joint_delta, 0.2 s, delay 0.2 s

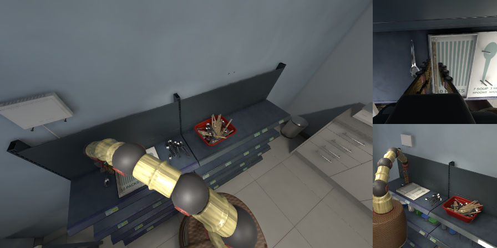R joints -53 54 17 54 0 54 36, 499 617 70, -1 0 -100, 28 -96 0, 20. Torso joints 448. Base. Camera 55 186 956, 65 -14 -75, -20 -98 1

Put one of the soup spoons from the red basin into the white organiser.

R500501498498500505500500 B500500500
